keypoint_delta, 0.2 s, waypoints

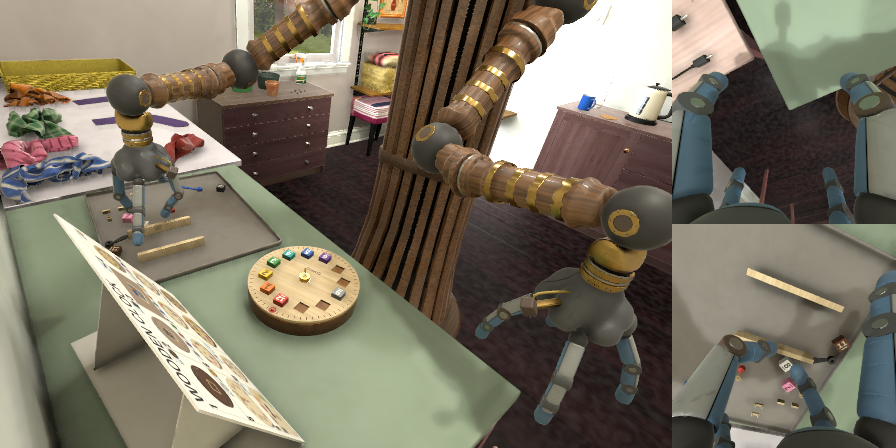R -401 529 802, 1 100 0, -98 1 -19, 34, tips 0 -27 179, 143 0 160, 0 27 179, -146 0 157. L 411 496 407, 0 100 0, -87 0 50, 195, tips 0 110 179, 110 0 179, 0 -110 179, -110 0 179. Base. Camera 603, 6 54 84, 99 -10 0

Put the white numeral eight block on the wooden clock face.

R466510520498501503500501495t500500500i503500497m500500500r500500499 L500500500 B500500500
